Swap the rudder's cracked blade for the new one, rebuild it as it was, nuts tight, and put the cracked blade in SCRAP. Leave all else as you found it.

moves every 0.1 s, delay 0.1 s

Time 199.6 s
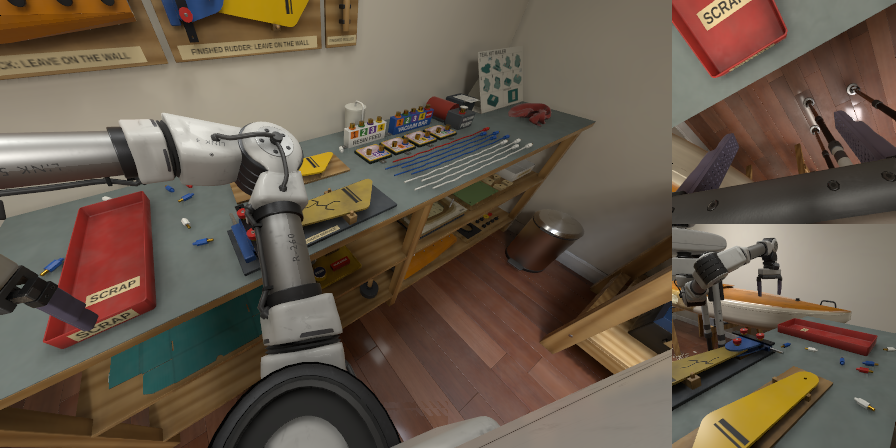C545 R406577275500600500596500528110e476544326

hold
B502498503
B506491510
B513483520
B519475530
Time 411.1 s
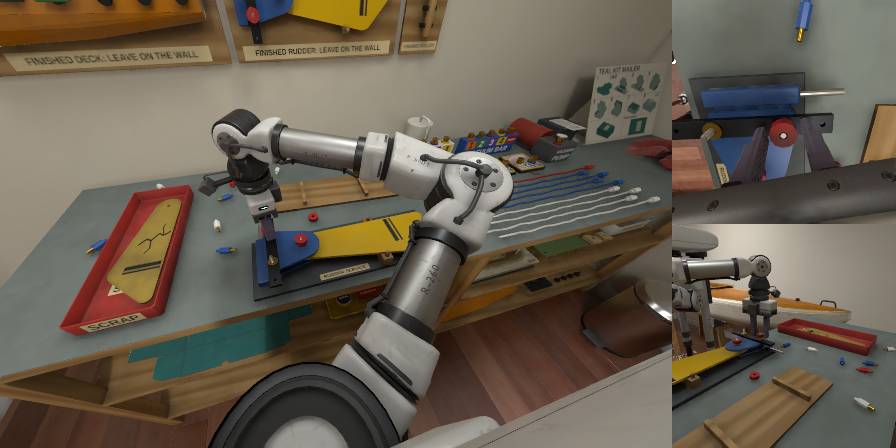C545 R461599341500600500447500585038e548549314

R500500500500442500500
R500500500500441500500e500508503
R500500500501441500500
R500500500501442500500e500501500
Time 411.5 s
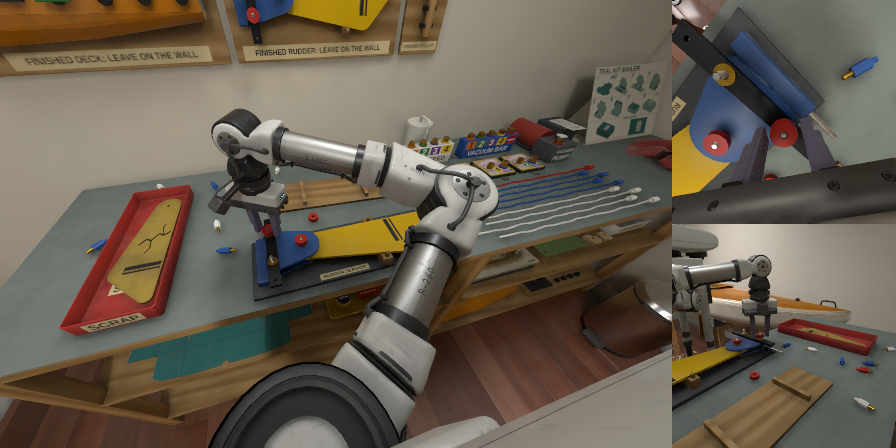C545 R461599341500600500401500516038e547555316

R500501500500442500500e500498499
R501500500500441500500e500500500
R500500500500441500500e500497499
R500500500500442500500
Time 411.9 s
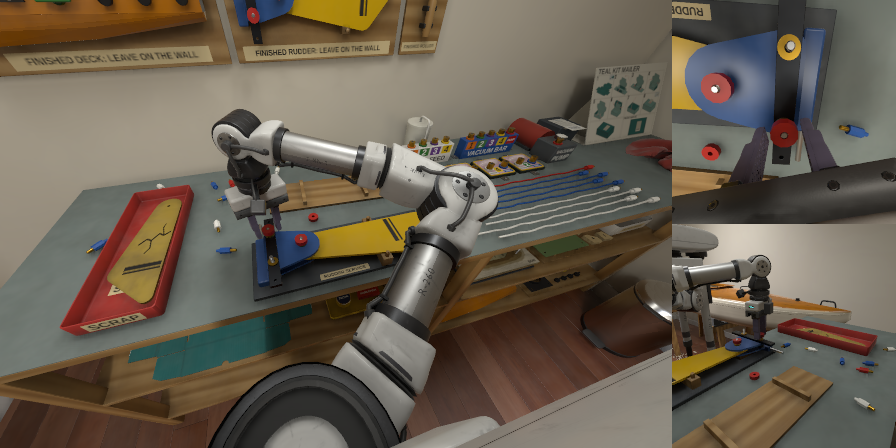C545 R461599341500600500422500437038e547556316

R500500500500442500500e500497499
R500500500500441500500e500499500
R500500500500441500500e500502501
R500500500500442500500e500500500
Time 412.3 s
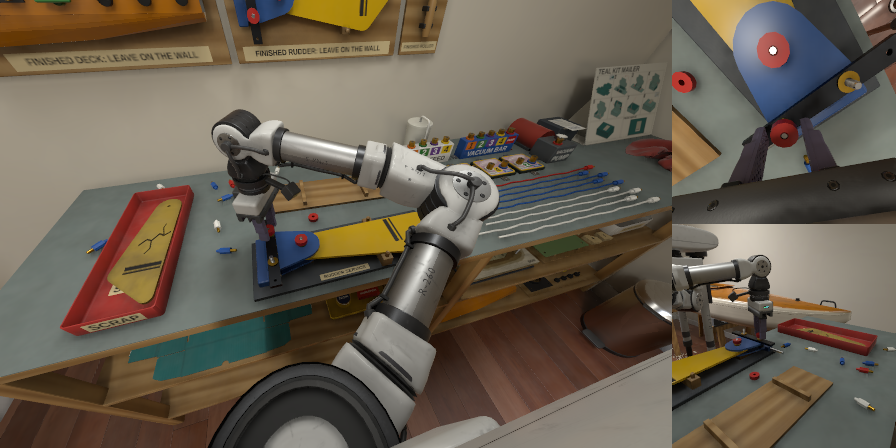C545 R461599341500600500496500400038e547555316

R500500500500442500500
R500500500500441500500e500497499
R500501500500441500500
R501500500500442500500e500495498
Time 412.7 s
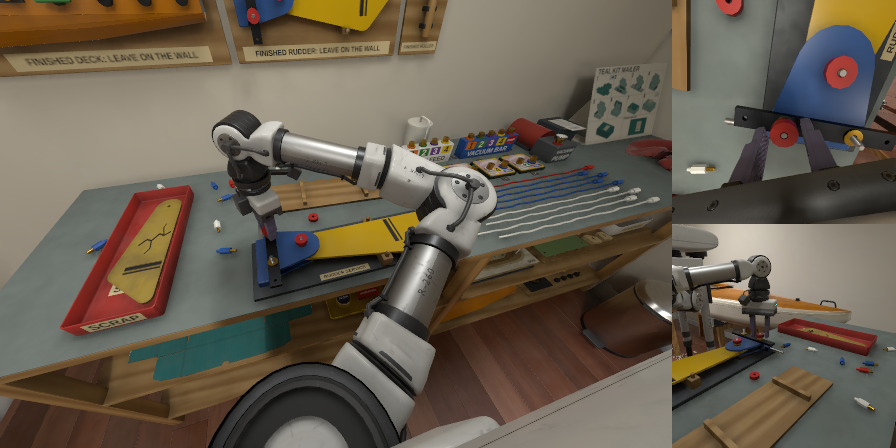C545 R461599341500600500572500430038e547556316

R500500500500442500500e500498499
R500499500500442500500e499502501
R499500500500441500500e499501501
R500500500500441500500
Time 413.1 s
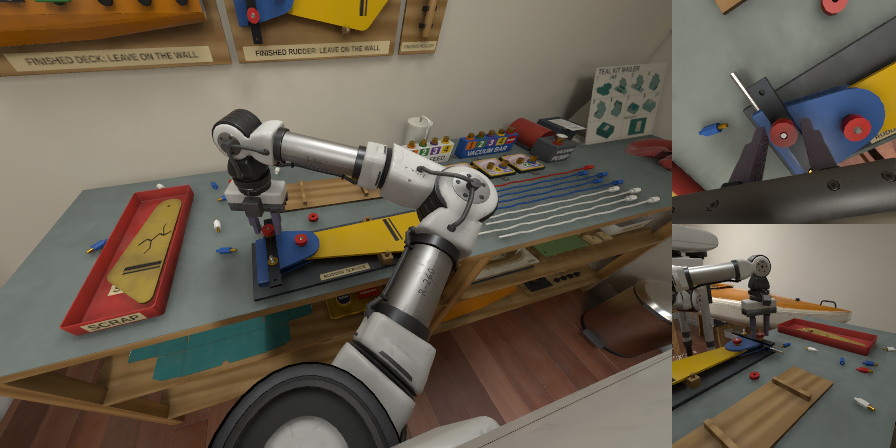C545 R461599341500600500600500507038e548556316

R501500500500445500462e499508503
R500500500500464500500
hold
R500500500500497500500
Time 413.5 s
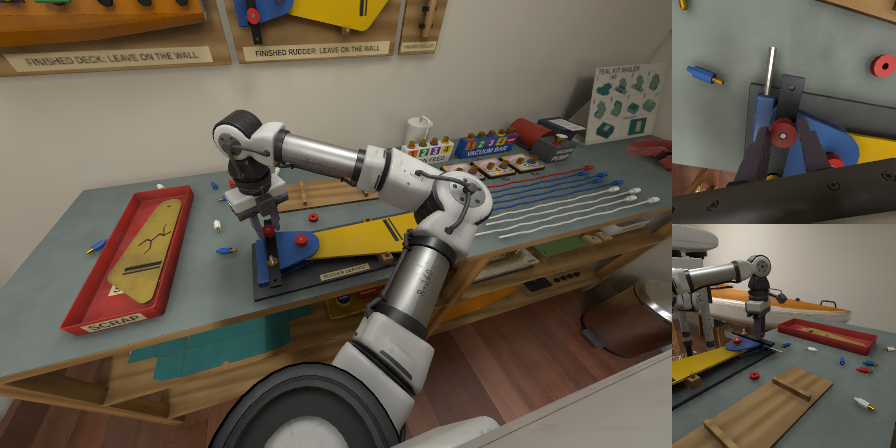C545 R461599341500600500576500565028e547559317

hold
hold
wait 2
R500500500500524499500e501476492
R500500500500547499500
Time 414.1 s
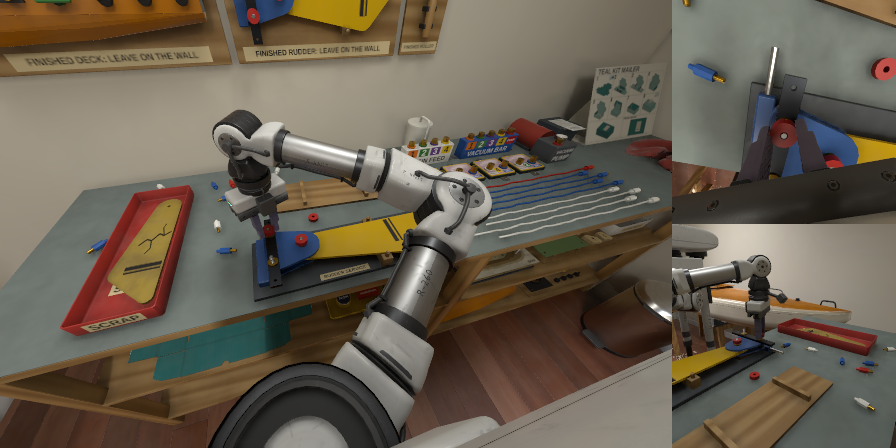C545 R461599341500600500575500566027e547559317

R500500500500558500500
R500500500500559500500
R500500500500559500500
R500500500500558500500e499490496
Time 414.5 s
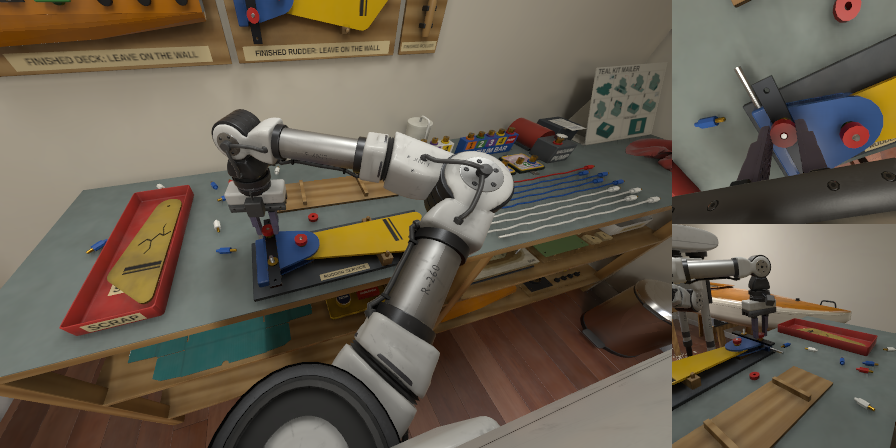C545 R461599341500600500599500486027e547545312

R500500500500558500500e500505502
R500500500500559500500e500502501
R500500500500559500500e500504502
R500500500500559500500e499499500
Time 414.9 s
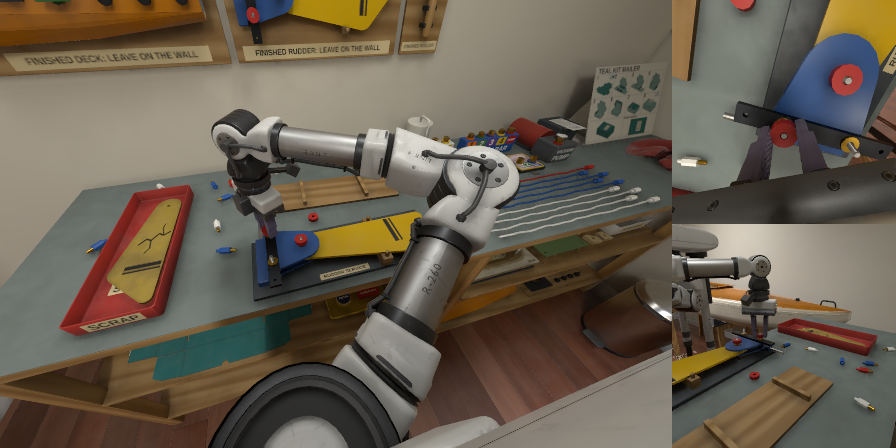C545 R461599341500600500556500417027e547546312

R500500500500558500500e500502501
R500500500500558500500e499497499
R500500500500559500500e500501501
R500500500500559500500e498498500
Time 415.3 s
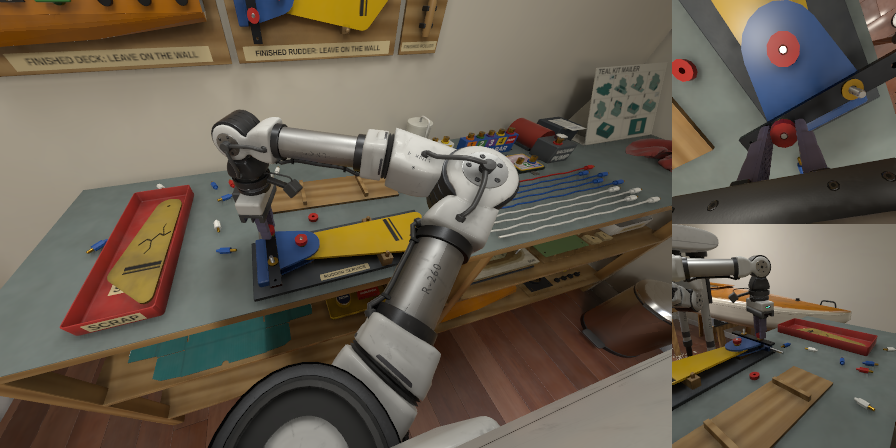C545 R461599341500600500486500401027e547546312

R500500500500559500500e500502501
R500500500500559500500e500498499
R500500500500558500500e500502501
R500500500500558500500e500499500
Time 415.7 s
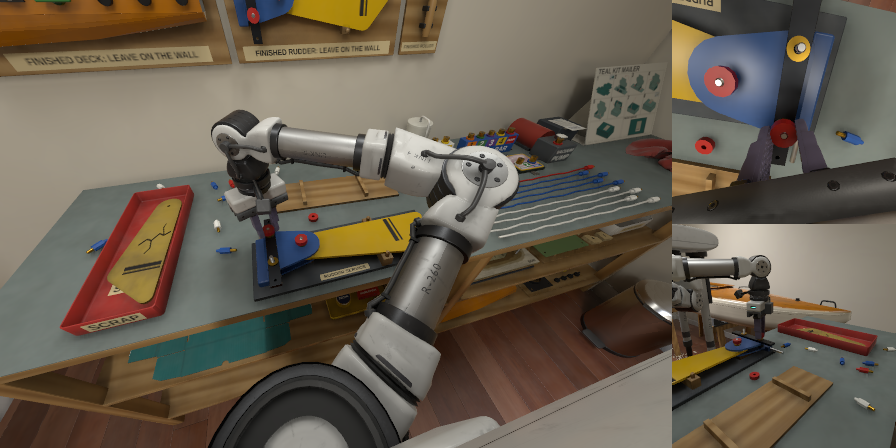C545 R461599341500600500416500446027e547546312

R500500500500559500500e500503501
R500500500500559500500e501499499
R500500501500558500500e500502501
R500500500500558500500e500498499
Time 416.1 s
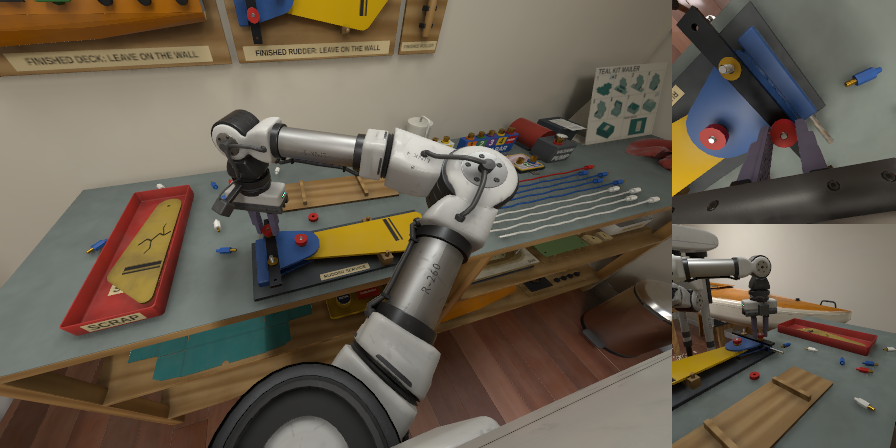C545 R461599341500600500404500526027e547546313

R500500500500559500500e500498499
R500500500500559500500e500498499
R500500500500559500500
R500500500500555500511e498484493
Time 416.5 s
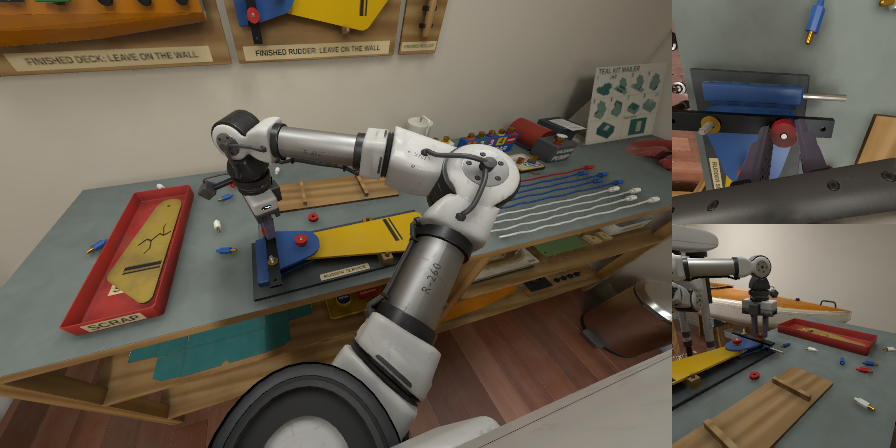C545 R461599341500600500455500590027e547546312

R500500500500536500500
R500500500500515500500
hold
hold
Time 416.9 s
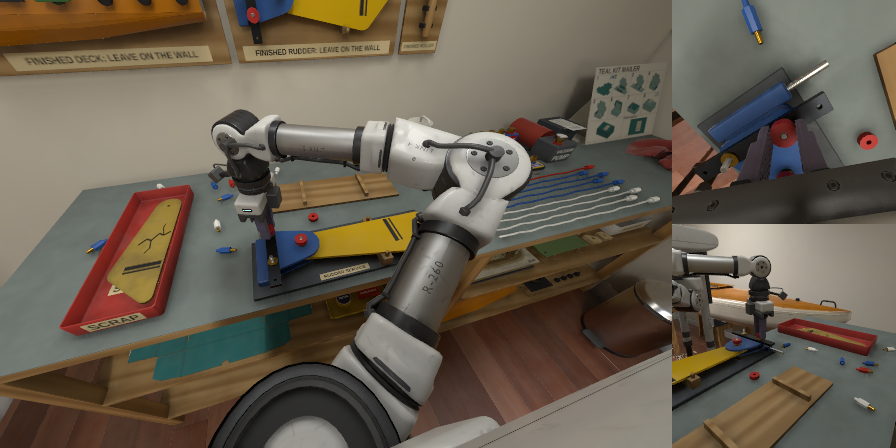C545 R461599341500600500508500600035e547541310

hold
hold
hold
R500500500500476500500
R500500500500452500500
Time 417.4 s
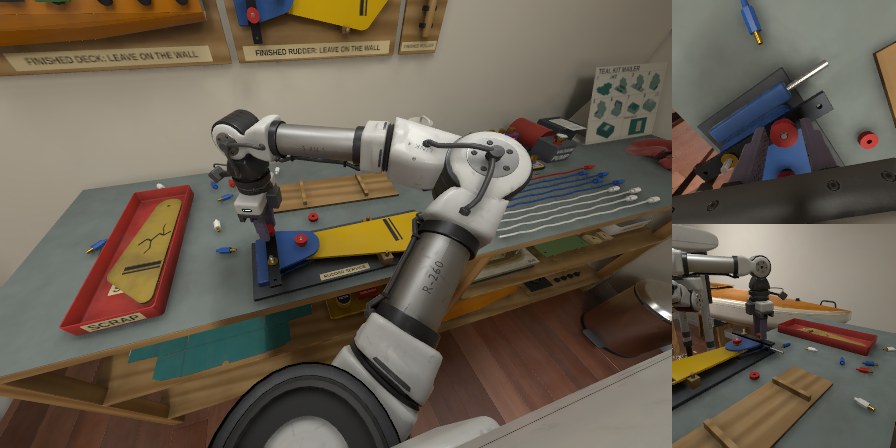C545 R461599341500600500505500600038e547541310

R500500501500442500500e503524510
R500500500500441500500
R500500500500441500500
R500501500500441500500
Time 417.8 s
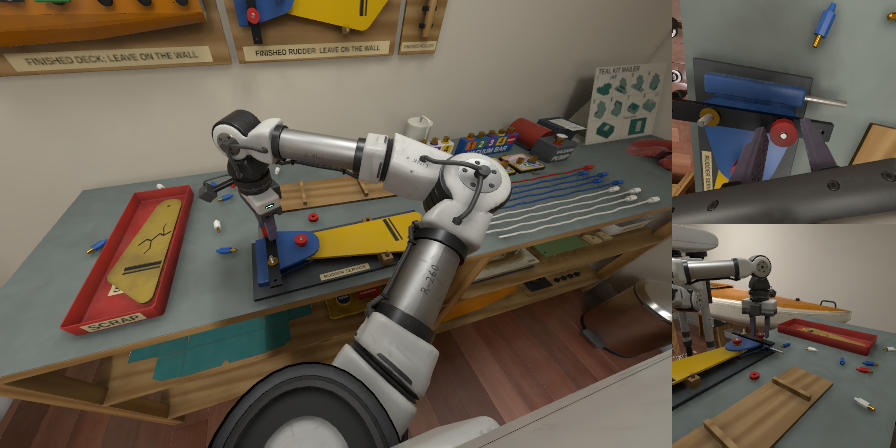C545 R461599341500600499422500563038e547551315

R500501500500441500500
R500500500500441500500e500506502
R500500500501441500500
R501500500500441500500e502497498
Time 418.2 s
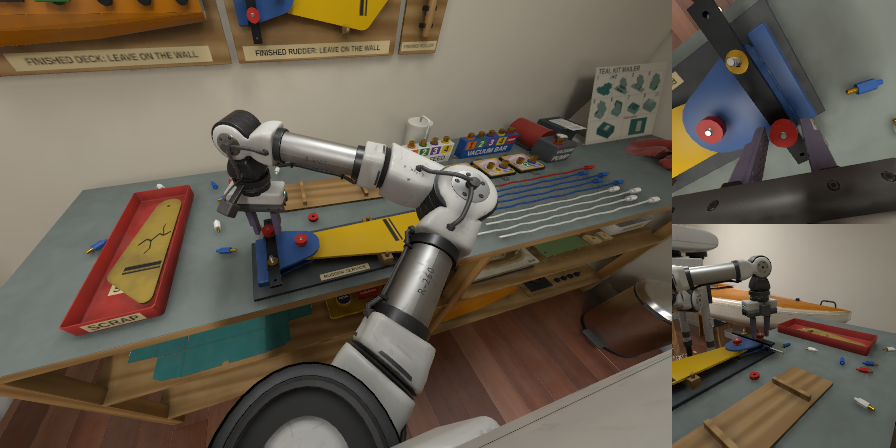C545 R461599341500600500401500483038e547556316

R500500500500440500500e500500500
R500499500500440500500e500502501
R499500500500441500500e500500500
R500501500500441500500
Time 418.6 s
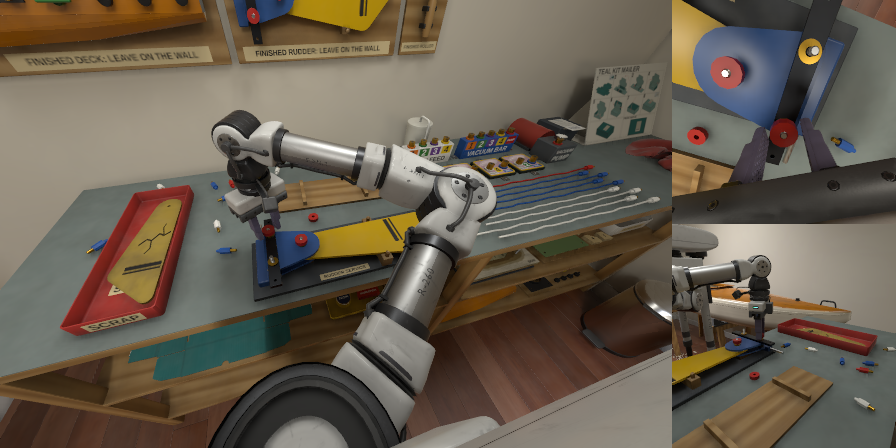C545 R461600341500600500440500420038e547556316

R501500500500441500500e501497498
R500500500500441500500
R500499500500441500500e500496499
R500501500499440500500e499498500
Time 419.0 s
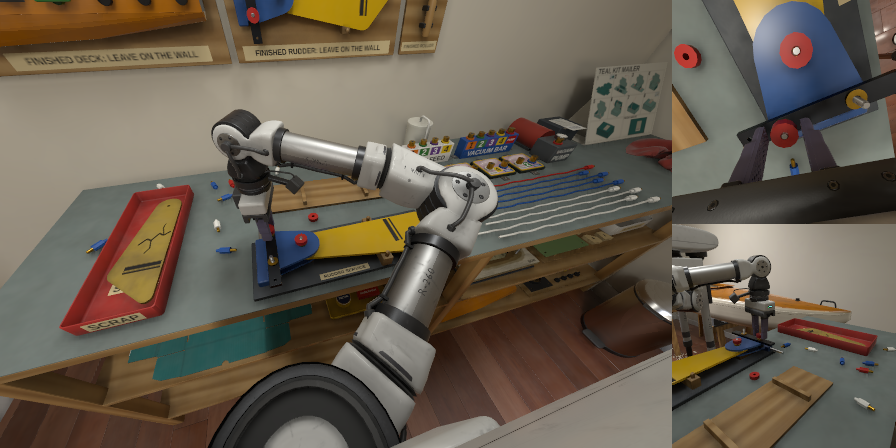C545 R461599341500600500531500405038e547556316

R501500500500441500500e499496499
R500500500500441500500e499499500
R500500500500441500500
R500500500500444500462e500497499
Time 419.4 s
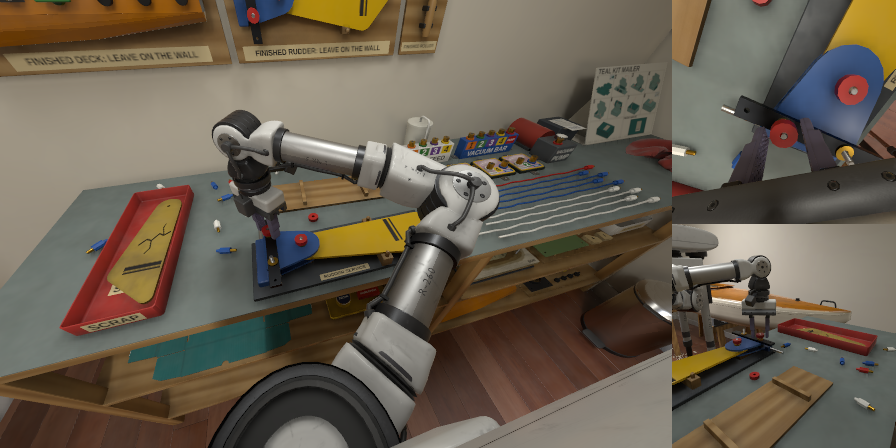C545 R461599341500600500587500451038e547555316

R500500500500464500500
R500499500500485500500e501492497
hold
hold
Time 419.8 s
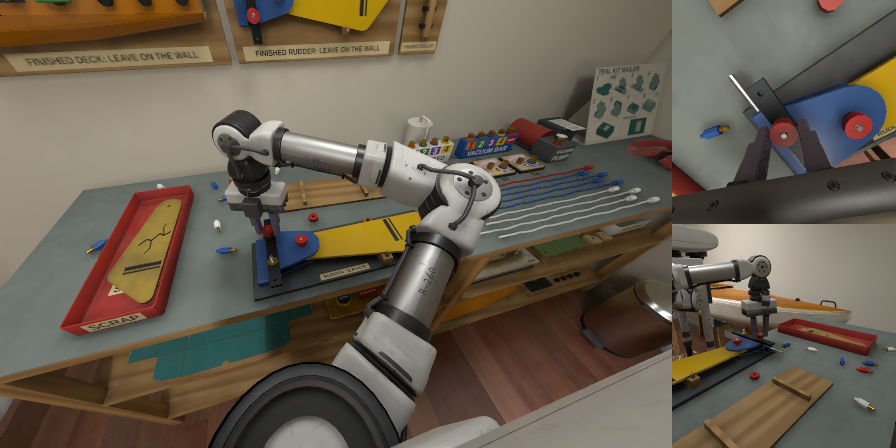C545 R461599341500600500600500493027e548554316

hold
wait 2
R500500500500524500500
R500500500500548500500
R500500500500558500500
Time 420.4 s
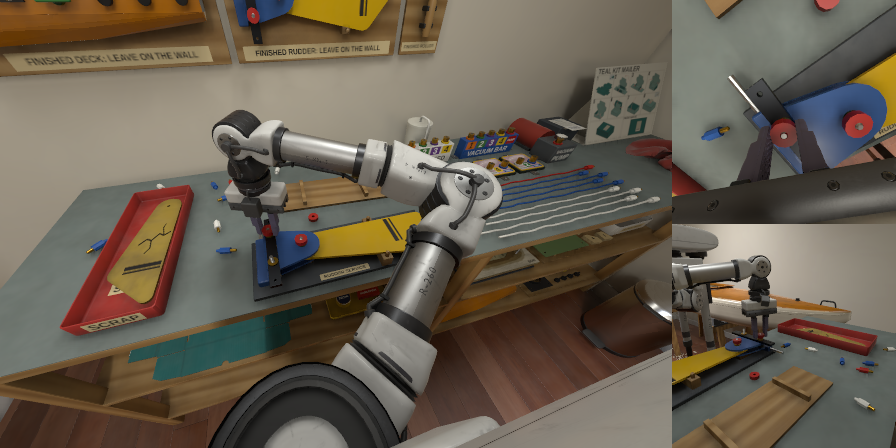C545 R461599341500600500598500481027e548553315

R500500500500559500500
R500500500500559500500e499492497
R500500500500559500500e499496499
R500500500500559500500e500502501
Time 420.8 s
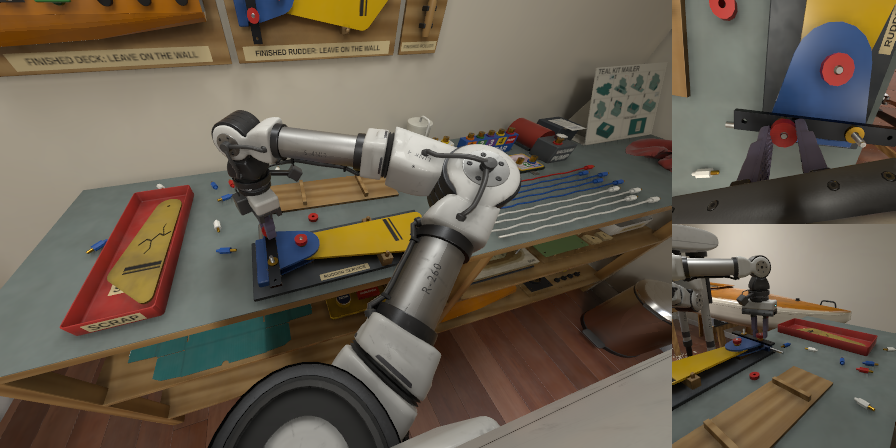C545 R461599341500600500541500409027e548546312

R500500500500560500500e499497499
R500500500500560500500e500503501
R500500500500559500500e500499500
R500500500500559500500e500504502
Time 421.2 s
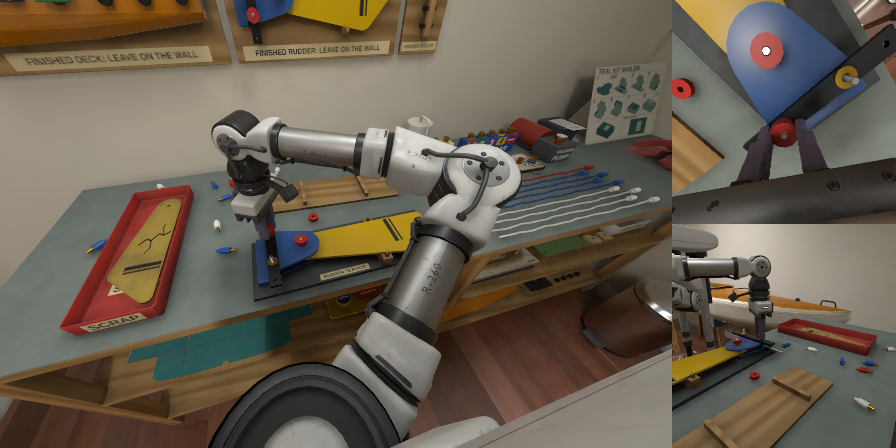C545 R461599341500600500458500409027e547546313

R500500500500559500500
R500500500500559500500e500500500
R500500500500560500500e500498499
R500500500500560500500e500503501
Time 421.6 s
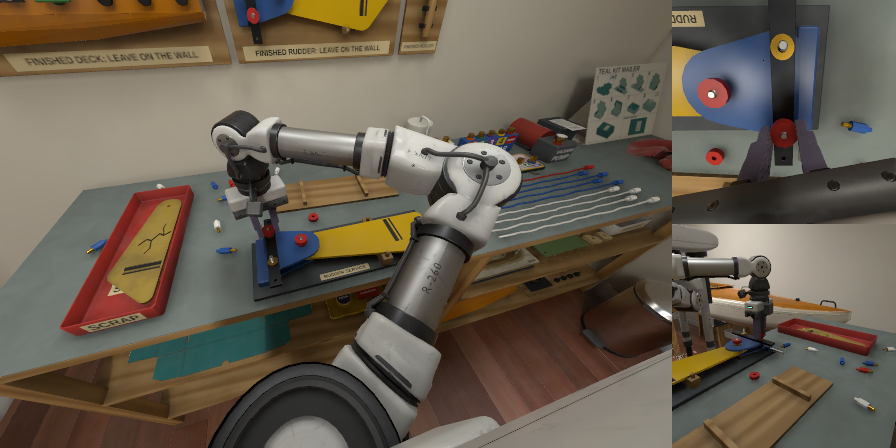C545 R461600341500600500408500461027e547546312

R500500500500559500500e500498499
R500500500500559500500e501503501
R500500500500559500500e500499500
R500500500500560500500e500502501
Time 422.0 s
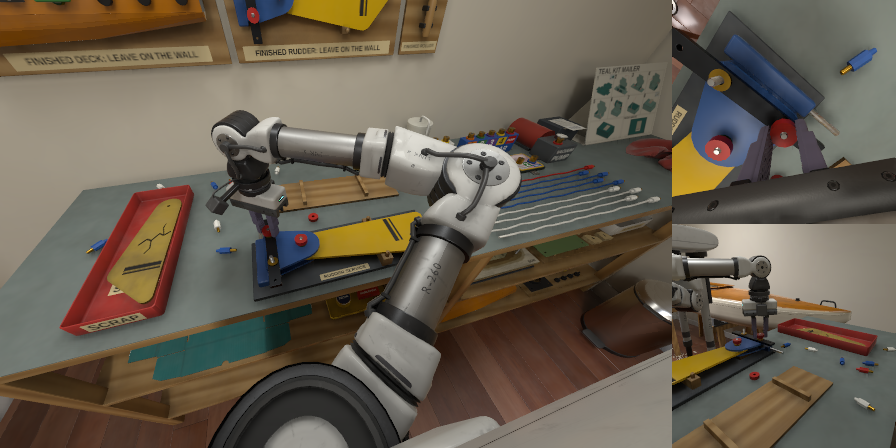C545 R461600341500600500410500545027e547546312

R500500500500560500500e500498499
R500500500500559500500
R500500500500555500511
R500500500500536500500
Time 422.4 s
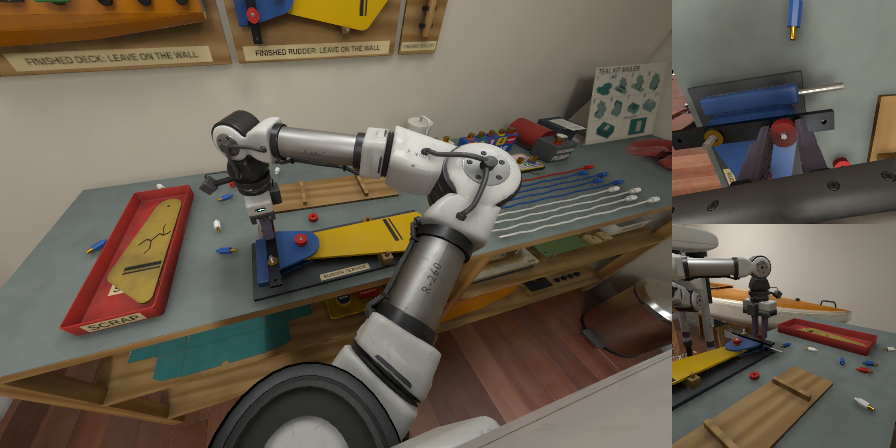C545 R461600341500600500485500599027e547541311

R500500500500515500500e500497498
hold
hold
hold
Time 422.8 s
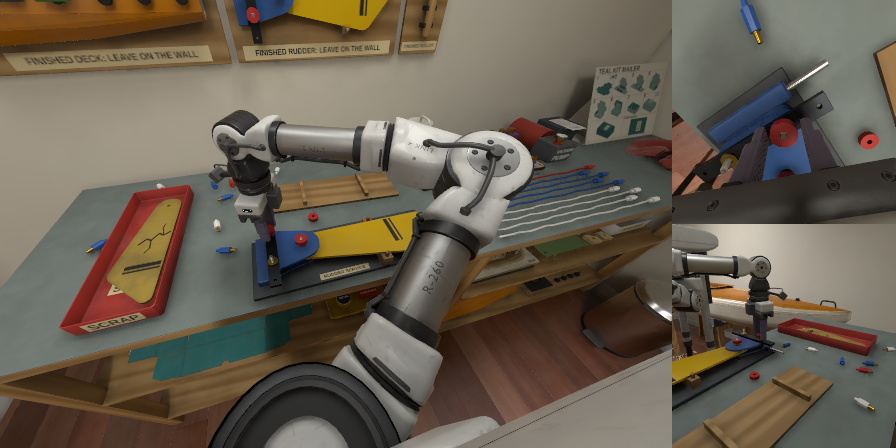C545 R461600341500600500508500600038e547540310

hold
hold
R500500500500477500500
R500500500500453500500
R500500500500441500500
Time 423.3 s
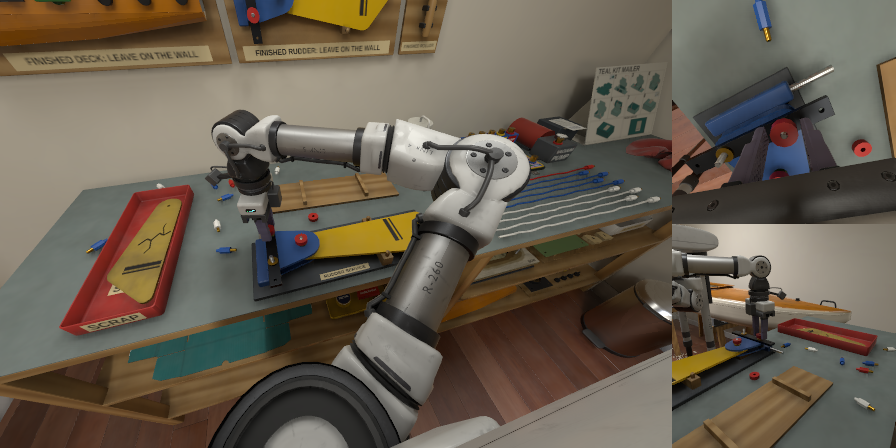C545 R461599341500600500486500599038e547542311

R500500500500441500500
R500500500500441500500e501525510
R500501500500441500500
R500501501500441500500
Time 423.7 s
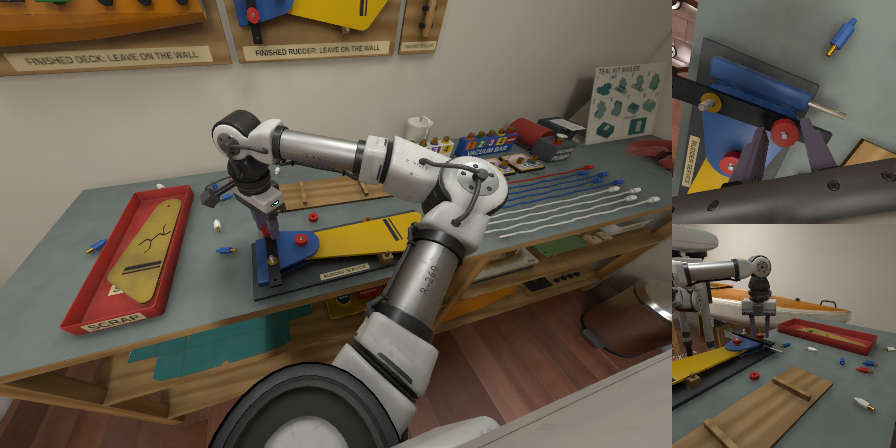C545 R461599341500600500416500554038e548551315

R500500500500441500500e500505502
R500500500500441500500e501501500
R500500500500441500500e500497499
R500500500500440500500e501499499
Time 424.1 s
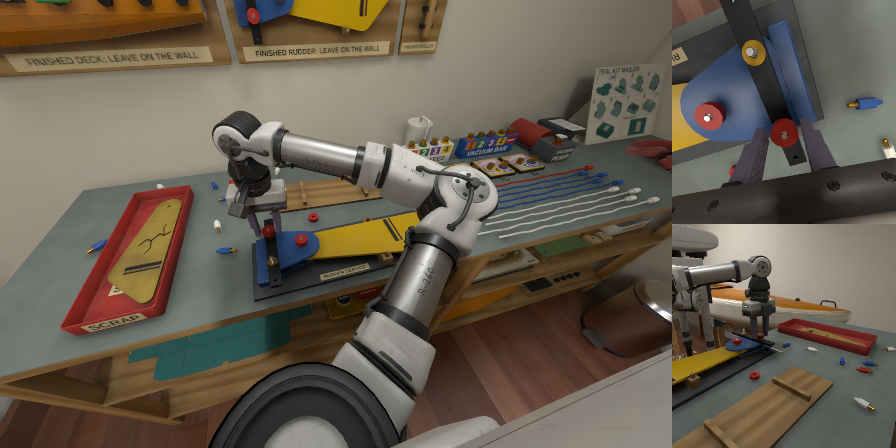C545 R461600341500600500407500462038e547556316

R500500500500440500500
R500500500500441500500e501501500
R500500500500441500500e500500500
R500500500500441500500e501495498
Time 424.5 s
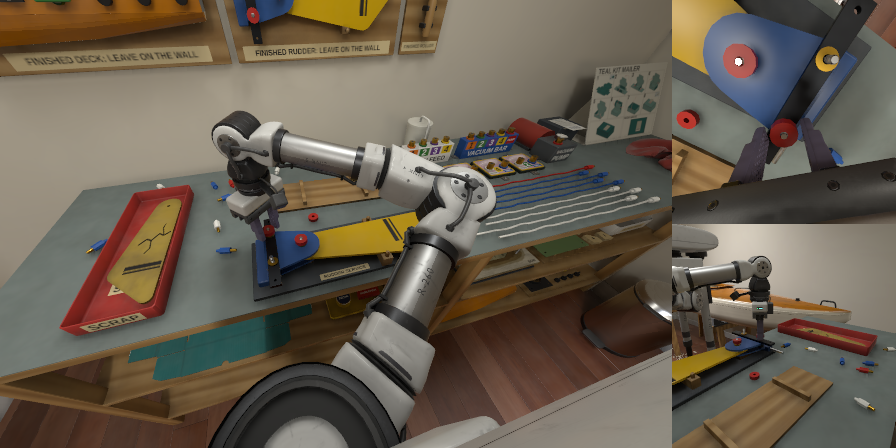C545 R461600341500600500458500409038e547556316

R500500500500441500500e502500499
R500500500500441500500e502500499
R500500500500441500500e499499500
R500500500499441500500
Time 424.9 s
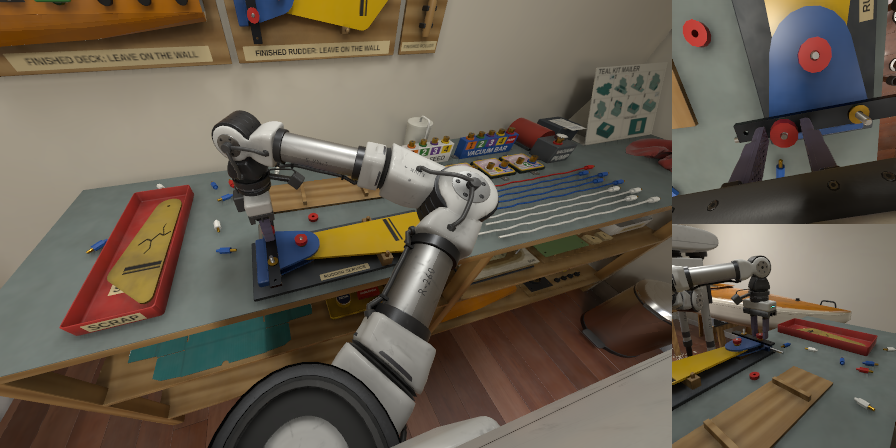C545 R461600341500600500541500409038e547556316

R500500500499440500500e500500500
R500500500500440500500e500500500
R500500500501445500462e500500500
R500500500500464500500e500500500
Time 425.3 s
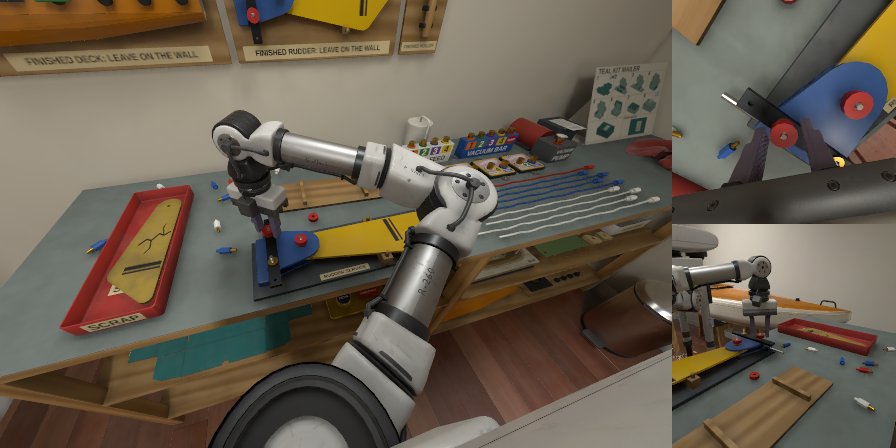C545 R461600341500600500596500471038e547556316

R500500500500485500500
hold
R500500500
hold
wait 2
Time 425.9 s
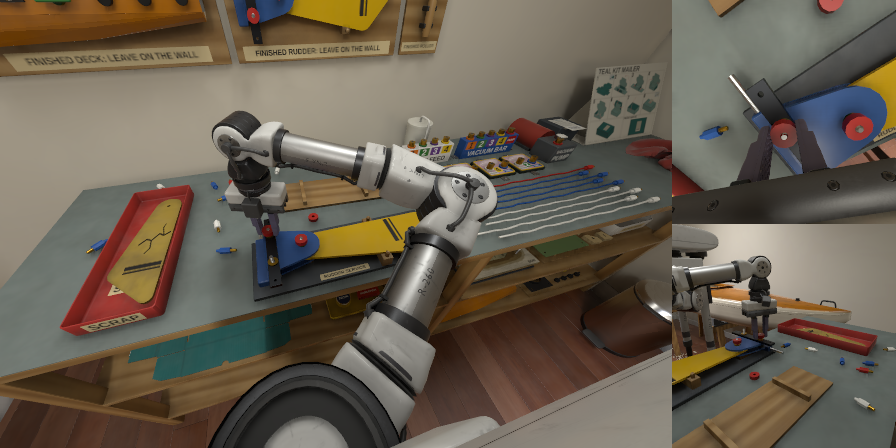C545 R461600341500600500600500493027e547556316

hold
R500500500500522500500
R500500500500545500500
R500500500500555500500
R500500500500556500500
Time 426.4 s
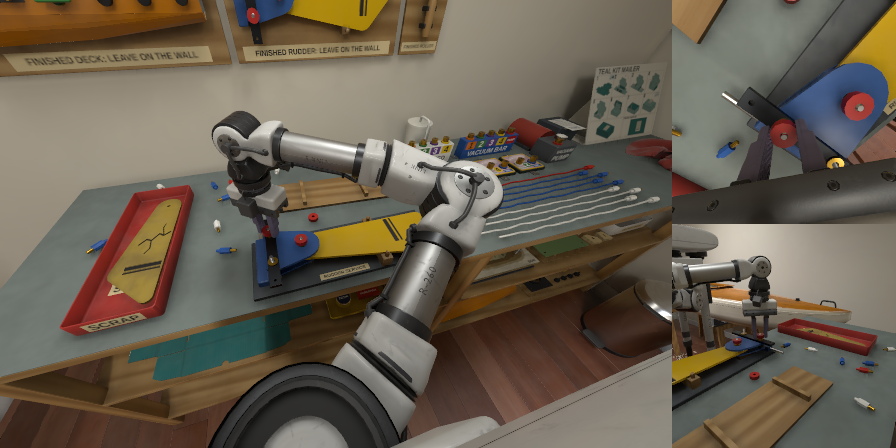C545 R461600341500600500584500445027e548551315

R500500500500556500500
R500500500500556500500e500491496
R500500500500556500500e500495498
R500500500500556500500e500499500
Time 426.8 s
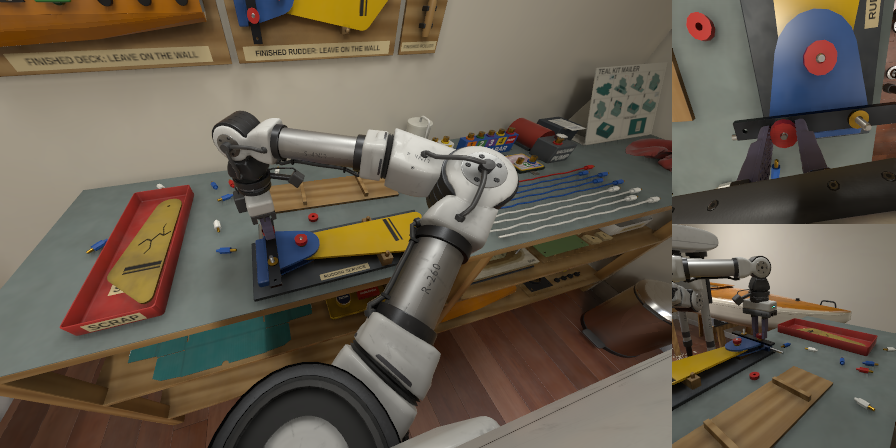C545 R461600341500600500528500404027e547546313

R500500500500556500500e500499500
R499500500500556500500e500503501
R499500500500556500500e500501500
R500500500500556500500e500498499
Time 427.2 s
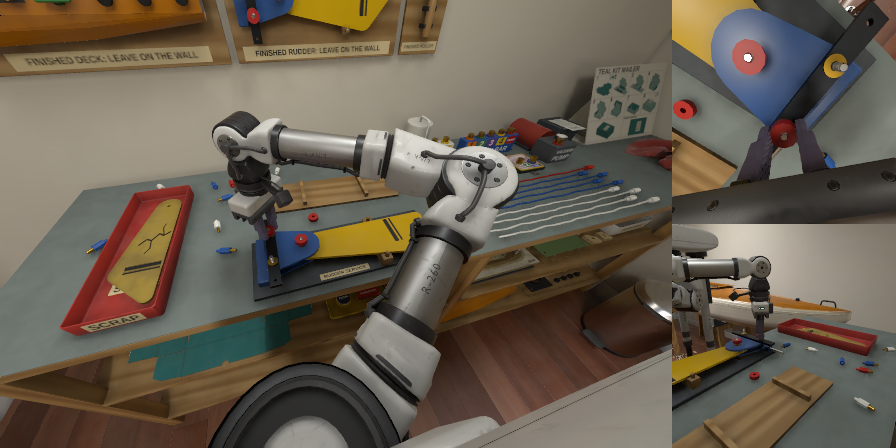C545 R461600341500600500450500414027e547546313

R500500501500556500500e500500500
R500500501500556500500e500499500
R500500501500556500500e500503501
R500500501500556500500
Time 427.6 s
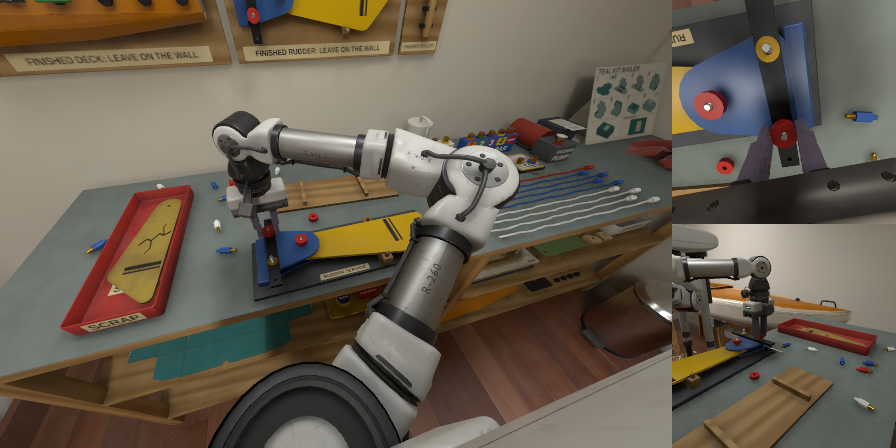C545 R461600341500600500403500476027e547546312

R500500501500556500500e500500500
R500500501500556500500e500499500
R500500501500556500500e500506503
R500500501500556499500e499500501
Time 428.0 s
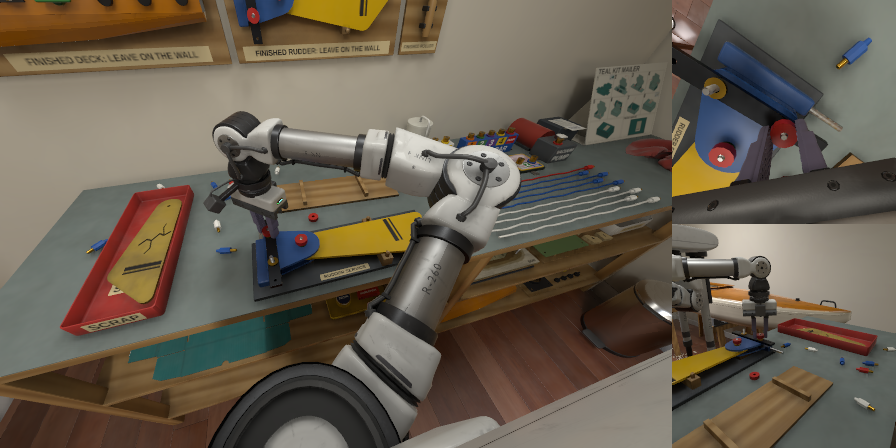C545 R461600341500600500421500561027e548546313

R500500501500556499500
R500500501500554500500e498487495
R500500501500536500500
R500500500500516500500
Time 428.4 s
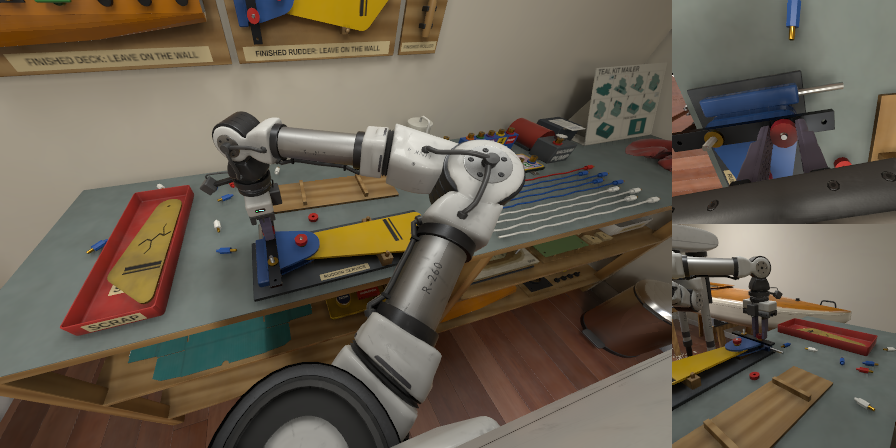C545 R461600341500600500473500596028e547544312

hold
hold
R500500500500502500516
hold
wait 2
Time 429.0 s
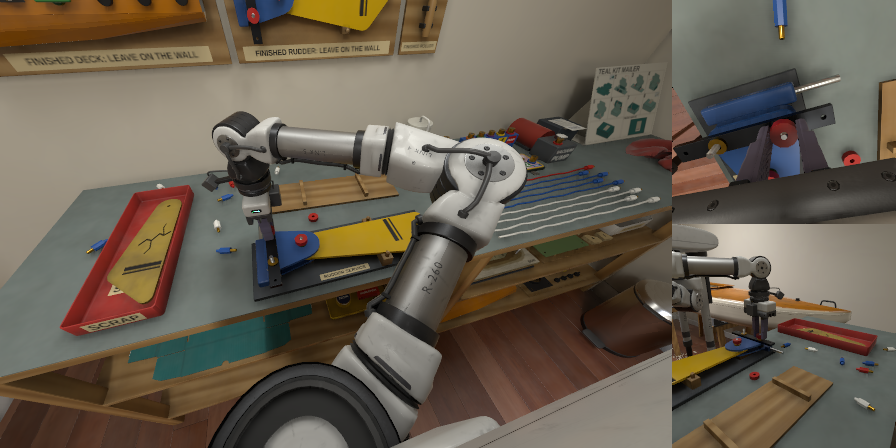C545 R461600341500600500478500598028e547543311

hold
hold
R500498500
R500492500
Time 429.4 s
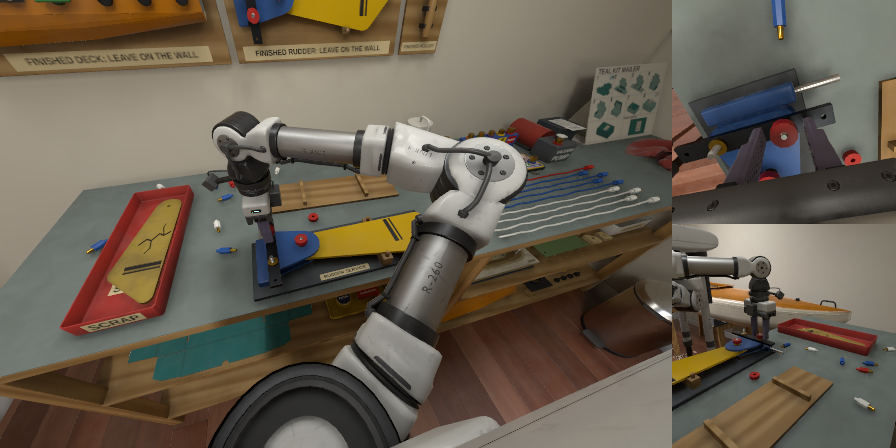C545 R461600341500600500480500598044e547543311

R501485501500499500500e500498499
R505482507500490500500
R511483514500480500500
R519489524500472500500
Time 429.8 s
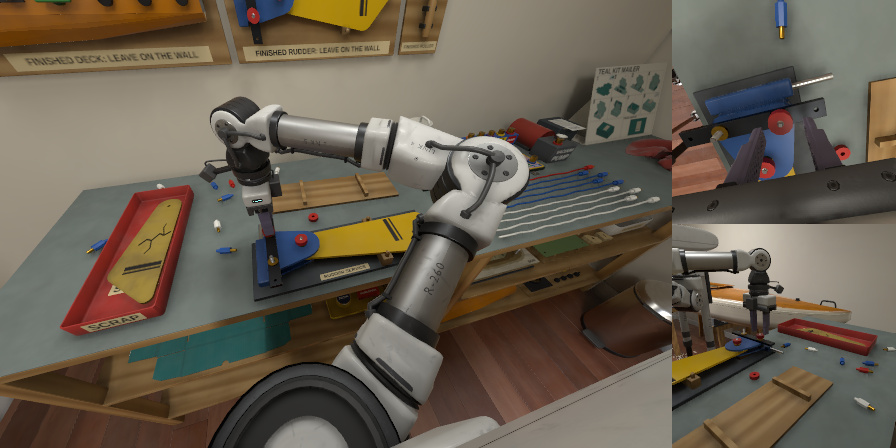C545 R463594343500600500470500596044e547542311

R526494533500468500500
R530498538500467500500
R530501538500467500500
R529505537500465500500
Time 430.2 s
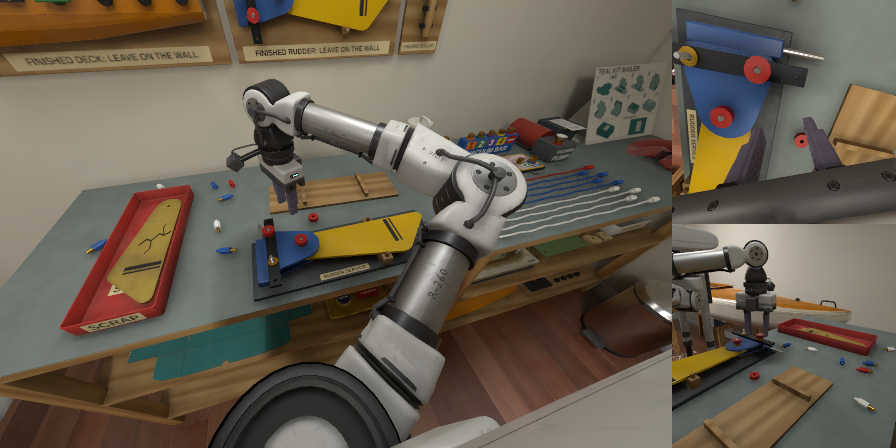C545 R475592359500600499427500569044e551550312

R527512535501463499500e504511501
R521525527501461499500e504510500
R514535517501462500500e506518501
R507535509500469500500e506522502
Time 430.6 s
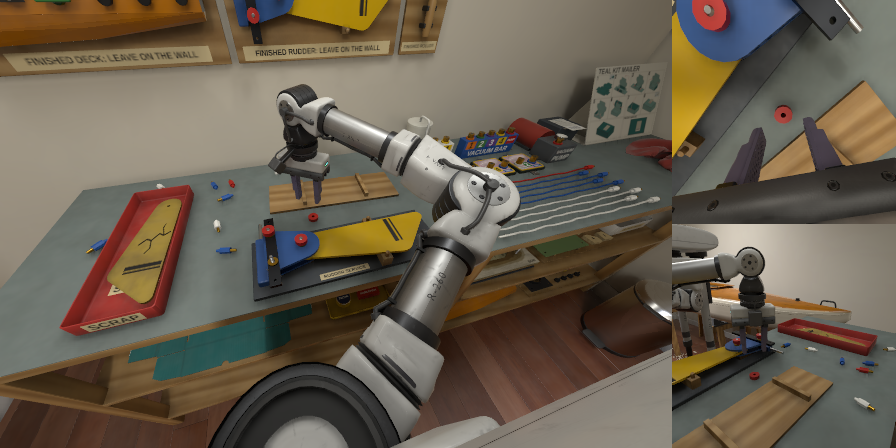C545 R483599370500600499404500528044e552554312

R502528503500478500500e503516502
R499516500501488500500
hold
hold
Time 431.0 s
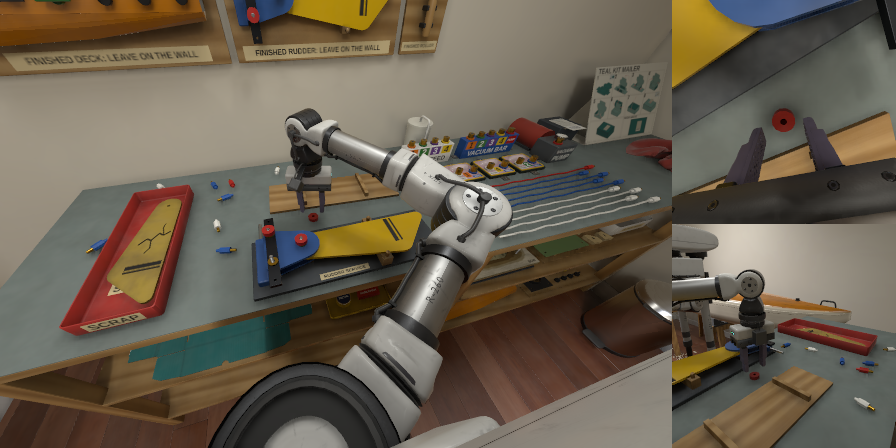C545 R484609371500600500400500500044e554561313

hold
R500500500
R500501500
R500509500500502500500
R500517500500504500500
R501520500
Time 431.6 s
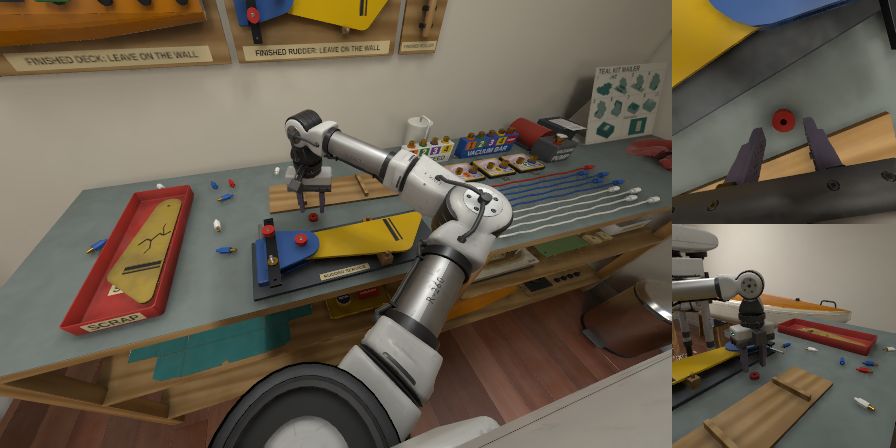C545 R484611371500600500400500503044e554562313

R501518500
R500511500
hold
hold
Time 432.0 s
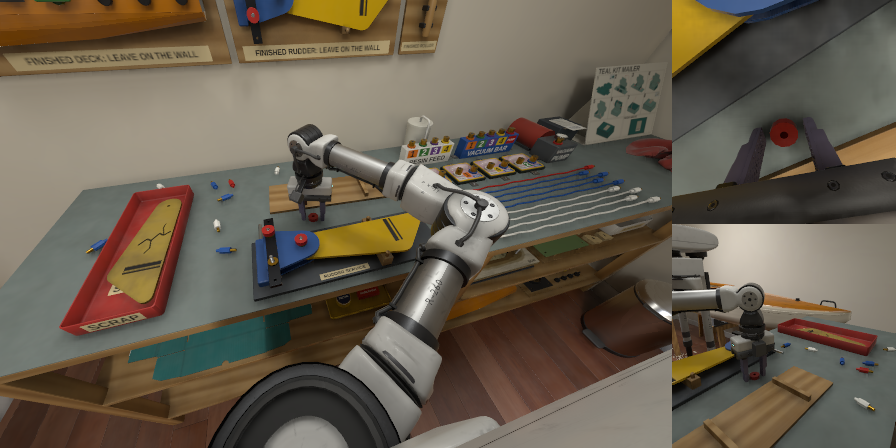C545 R485617371500600500400500504044e554565313

R500499500500501500460
R500500500499501500460
R500500500499500500460
R500500500500500500463
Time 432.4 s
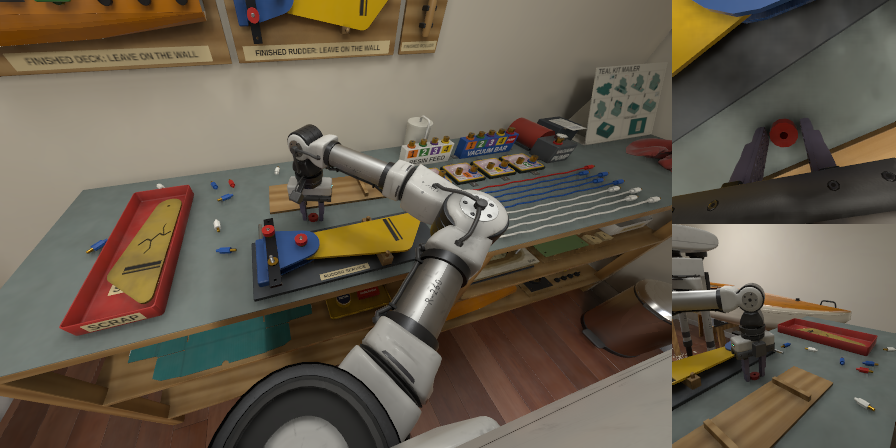C545 R485617371500600499400500505030e554564313

hold
hold
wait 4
R500497500
R500493500500496500500
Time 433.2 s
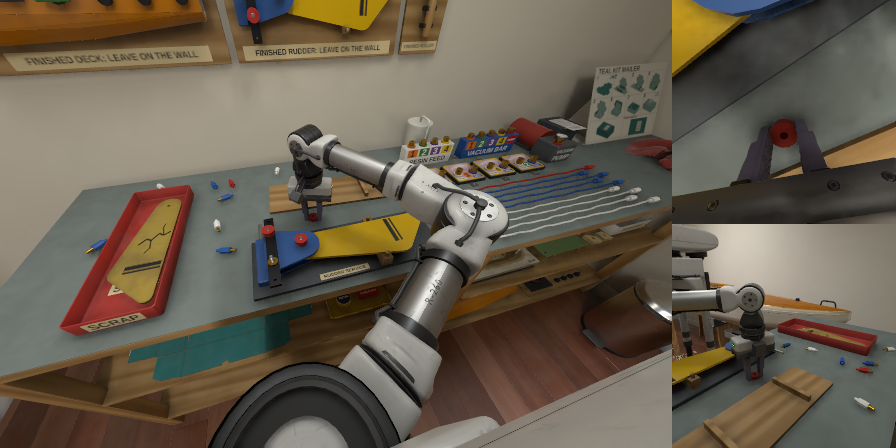C545 R485616371500600500400500505027e554564313

R500483500500481500500
R500474500500463500500
R500467500500451500500
R500465500500446500500e495483500
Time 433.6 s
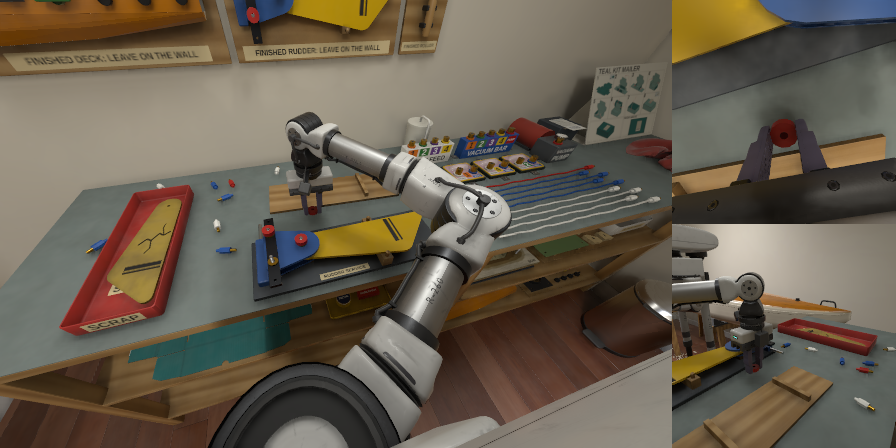C545 R485607371500600500408500461027e553561313

R499465499500444500500e495478498
R499467497500444500500e496482498
R497472492500443500500e497481496
R495476488500443500500e499486496
